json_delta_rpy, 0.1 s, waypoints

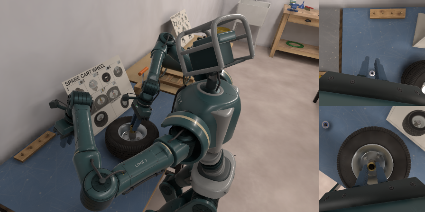R 318 50 122, 22 22 -95, 73 -68 1, 22. L 445 335 192, 32 9 -94, -16 -98 -14, 17. Base. Camera -83 836 844, 29 -78 -56, -91 -40 10

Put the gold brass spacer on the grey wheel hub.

{"right": {"position": {"x": 0.0, "y": 0.0, "z": -12.0}, "rotation": {"roll": -0.1, "pitch": 0.5, "yaw": 0.0}, "grip": 0.00}, "left": {"position": {"x": 0.2, "y": -0.4, "z": 0.3}, "rotation": {"roll": 0.0, "pitch": 0.3, "yaw": -0.3}}, "base": {"forward": 0.0, "left": -0.6, "turn_left": 0.0}}
